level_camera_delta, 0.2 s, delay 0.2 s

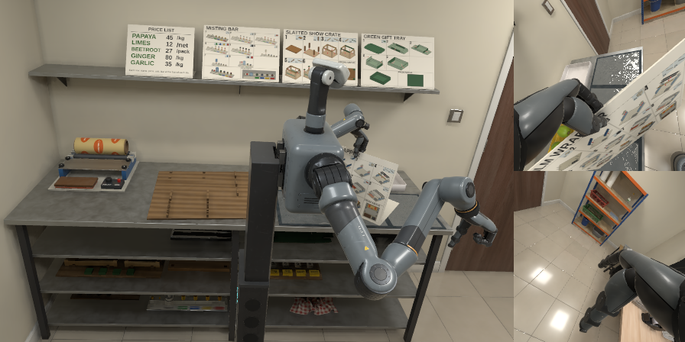R 691 702 1020, -1 100 0, 100 1 2, 71, tips 17 -13 122, 29 106 123, 6 44 75, -13 40 67. L 530 759 1816, -15 97 -20, -74 -25 -63, 0, tips 17 -38 123, 24 -52 124, 6 -50 124, -13 -49 120. Base. Camera 1131, 2 43 90, 100 -6 0

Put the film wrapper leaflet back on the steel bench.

R495498500500500499499t500501500i500500500m500500500r500500500 L495497500500500500500t504470486i499516492m500510494r500502499 B437500499
